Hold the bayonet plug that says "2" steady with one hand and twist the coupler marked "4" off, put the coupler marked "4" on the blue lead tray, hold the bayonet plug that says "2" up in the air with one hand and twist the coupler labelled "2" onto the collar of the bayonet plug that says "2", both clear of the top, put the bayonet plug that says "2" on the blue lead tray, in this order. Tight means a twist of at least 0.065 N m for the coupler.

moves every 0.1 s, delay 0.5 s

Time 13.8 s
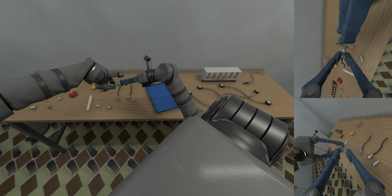C549 R462613376413544524546553571022e564635313 L447620379503581558505558419013e400552273

hold
R494503502499501500500
R489506504
R485508505e484504499
R486507505499501500500e485504498
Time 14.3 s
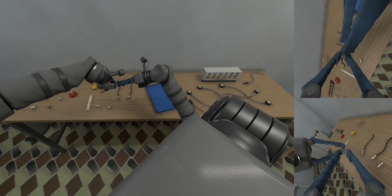C549 R459614376413544523546555570022e562636313 L448620379503581558507558419013e400552273

R490505503e489504498
Re495502499
hold
hold
hold
R500500500500500500478
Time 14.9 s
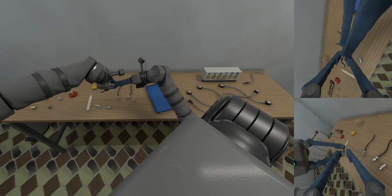C549 R455616377413544523547556569022e557637314 L448620379503581558507558419013e400552273

hold
hold
hold
hold
hold
hold
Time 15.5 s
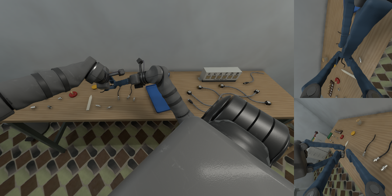C549 R454616378413544524547556569020e557637314 L448620379503581558507558419013e400552273

hold
R501500500506497499500
R501500500514493497500
R501500500529486492500
R501500500543479488500
R501500500553474485500
R501500500557471484500e539473522
R501500500559470483500e537471523
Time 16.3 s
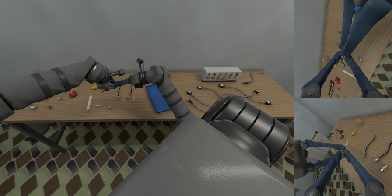C549 R454616378413543524546552572010e558637314 L448620379503581559507558419013e400552273

R501500500558471484500 L500499499500499500500
R501500500549476486500
R502500499538481489500
R503499499529485492500
R503499499525487493500
